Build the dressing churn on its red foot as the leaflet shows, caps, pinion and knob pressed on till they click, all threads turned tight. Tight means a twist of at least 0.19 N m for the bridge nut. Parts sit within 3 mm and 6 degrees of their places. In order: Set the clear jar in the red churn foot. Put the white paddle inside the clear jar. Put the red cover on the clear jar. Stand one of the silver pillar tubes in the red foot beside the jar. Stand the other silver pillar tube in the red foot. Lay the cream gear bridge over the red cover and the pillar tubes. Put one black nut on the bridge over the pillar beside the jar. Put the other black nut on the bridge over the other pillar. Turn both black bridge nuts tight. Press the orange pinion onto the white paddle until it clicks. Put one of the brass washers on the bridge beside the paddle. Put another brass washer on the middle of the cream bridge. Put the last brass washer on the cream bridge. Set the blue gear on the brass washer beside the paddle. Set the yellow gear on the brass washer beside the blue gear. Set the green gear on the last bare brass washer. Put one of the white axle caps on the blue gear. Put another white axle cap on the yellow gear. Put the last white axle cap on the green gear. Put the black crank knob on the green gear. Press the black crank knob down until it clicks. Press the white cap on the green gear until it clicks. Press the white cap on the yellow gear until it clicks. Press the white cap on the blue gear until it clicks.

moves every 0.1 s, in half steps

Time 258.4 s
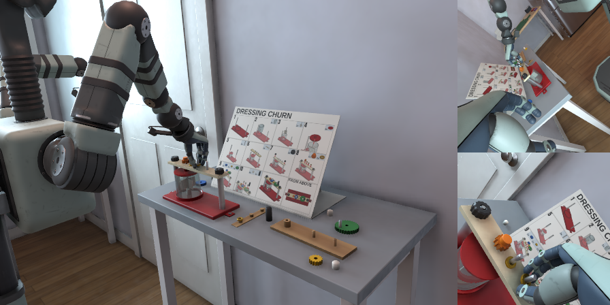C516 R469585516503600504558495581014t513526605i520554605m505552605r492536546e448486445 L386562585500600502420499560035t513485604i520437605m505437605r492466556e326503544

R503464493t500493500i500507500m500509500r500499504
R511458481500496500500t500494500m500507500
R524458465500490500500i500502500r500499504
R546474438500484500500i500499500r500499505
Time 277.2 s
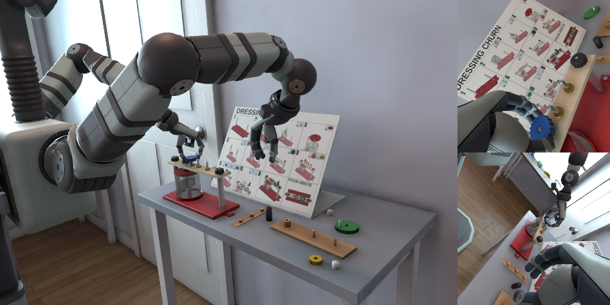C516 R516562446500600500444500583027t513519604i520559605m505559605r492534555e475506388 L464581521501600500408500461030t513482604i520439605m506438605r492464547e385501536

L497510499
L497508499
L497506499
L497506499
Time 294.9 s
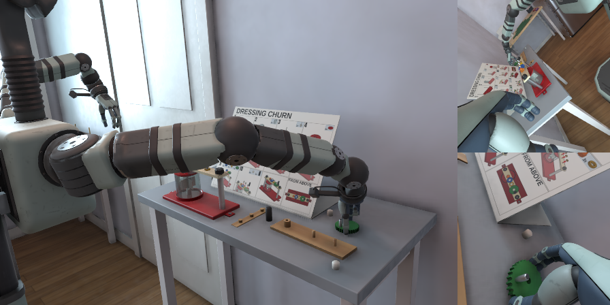C516 R567617461500600500533500594049t513510605i520572606m505572605r492534550e498543413 L384563584501600501419500559046t513490604i520432605m505431605r492466556e324512551

R496498498
R494484499500498500500
R491466501500496500500i499492500r500501499
R483448507500490500500
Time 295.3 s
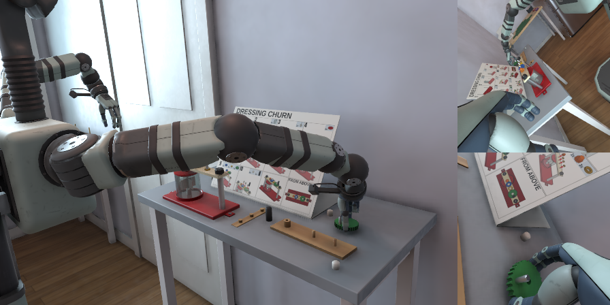C516 R566614462500600499532501595049t513509604i520571605m505571605r492534548e498541412 L384562584501600501419500559046t513490604i520432605m505431605r492466556e324512551

R470436513500482500500
R455426523500474500500
R442422529500466500500m500491498r500501499
R433430533500458500500
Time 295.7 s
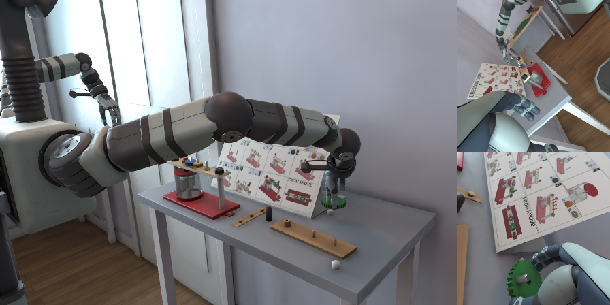C516 R557599466500600500514500599049t513510604i520571606m505572605r492535548e495530410 L384562584501600501419500559046t513490604i520432605m505431605r492466556e324512551

R428444536500454500500
R426458537500452500500
R423468539500452500500
R421474540500450500500e493480519
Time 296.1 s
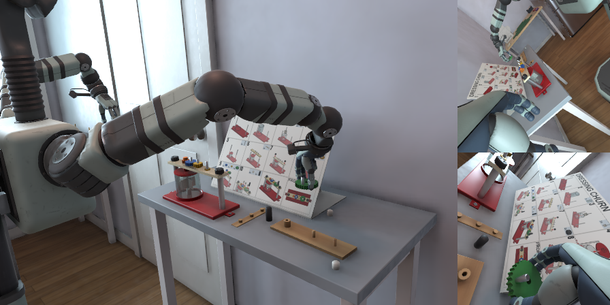C516 R542590474501600500478500598049t513510604i520571606m505572605r492536547e492521411 L384562584501600501419500559046t513490604i520432605m505431605r492466556e324512551

R421474540500450500500
R421474540500450500500
R421474540500450500500
R421474540501450502500
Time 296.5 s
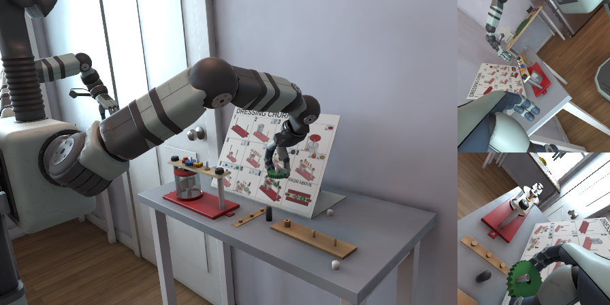C516 R525584483501600500443500583049t513510604i520571606m505572605r492536547e490516416 L384563584501600501419500559046t513490604i520432605m505431605r492466556e324512551

R421472540501450502500
R423474539498452501500
R423474539500450500500
R421474540500450500500
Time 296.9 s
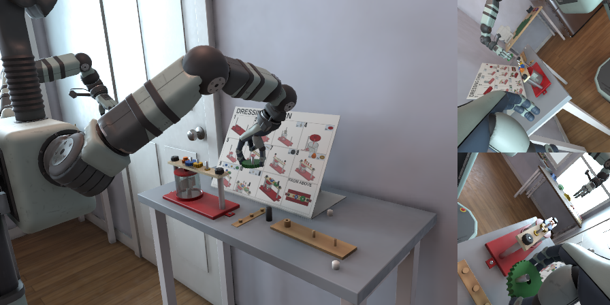C516 R508579492500600500417500556049t513510604i520571606m505572605r492536547e486510425 L384563584501600501419500559046t513490604i520432605m505431605r492466556e324512551

R423474539500452500500
R422474538500452500500
R422474538500450500500
R425476538498450501500
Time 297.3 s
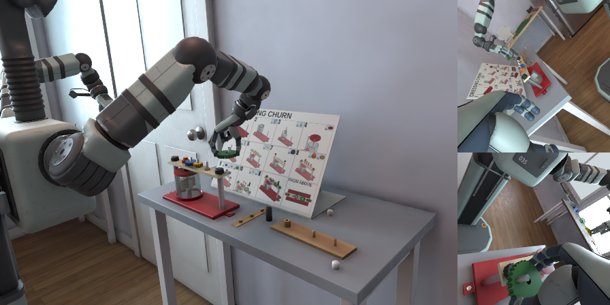C516 R491573501500600500402500521049t513510604i520571606m505572605r492536547e480506436 L384563584501600501419500559046t513490604i520432605m505431605r492466556e324512551

R428482536499454503500
R444500528501464502500
R462518518500474500500
R480528506500486500500
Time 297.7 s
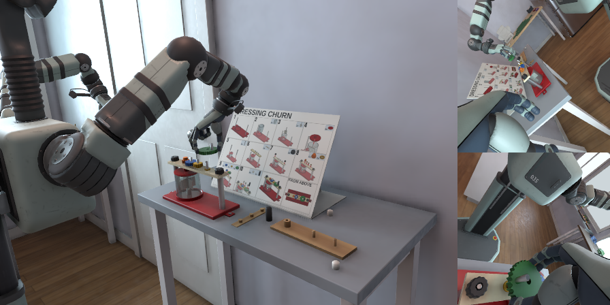C516 R478573508500600500400500493049t513510604i520571606m505572605r492536547e475506446 L384563584501600501419500559046t513490604i520432605m505431605r492466556e324512551

R493530500
R498518497
hold
R501498497
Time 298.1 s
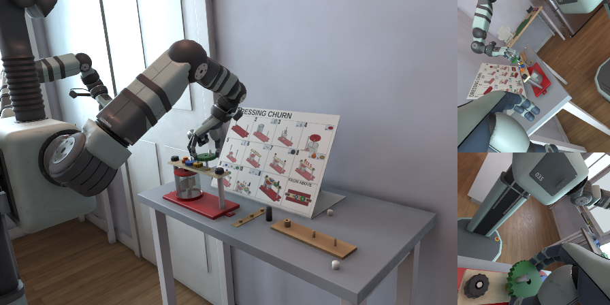C516 R477577508500600500400500491049t513510604i520571606m505572605r492536547e476507448 L384563584501600501419500559046t513490604i520432605m505431605r492466556e324512551

hold
R501500497
R501502497500496500500
R501504497503492501500
R499506496
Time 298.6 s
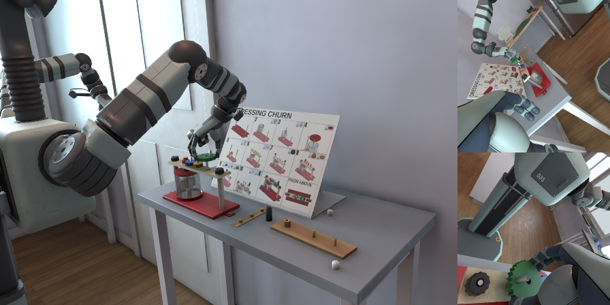C516 R477578508499600500401499488049t513510604i520571606m505572605r492536547e476507448 L384563584501600501419500559046t513490604i520432605m505431605r492466556e324512551

R499508496500498500500
R499508496
R501506497
R499506498
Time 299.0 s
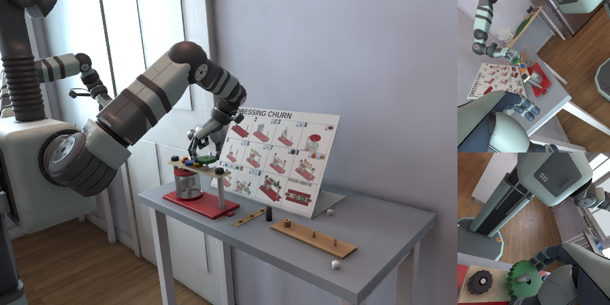C516 R477579508499600500401499487049t513510604i520571606m505572605r492536547e476508449 L384563584501600501419500559046t513490604i520432605m505431605r492466556e324512551

R499506498
R499508496
R501512497
R501510497
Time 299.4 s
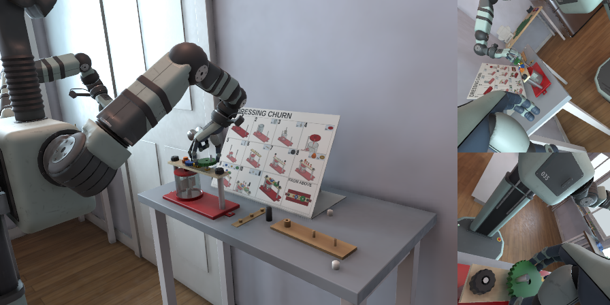C516 R477581508499600500401499487049t513510604i520572606m505572605r492536547e476509450 L384563584501600501419500559046t513490604i520432605m505431605r492466556e324512551

R501508497
R499510498
R499510498
R501508497
